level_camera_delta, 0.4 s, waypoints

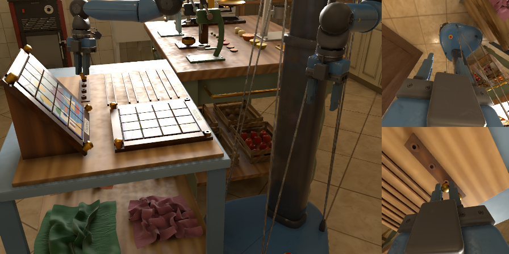R -409 444 1310, -6 98 -20, -96 -1 28, 20. L 352 405 916, 1 100 0, -70 0 71, 56. Base. Camera 1399, -1 46 89, 100 1 0

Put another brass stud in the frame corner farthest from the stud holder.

R616489396500500500480 L500500500 B500500500
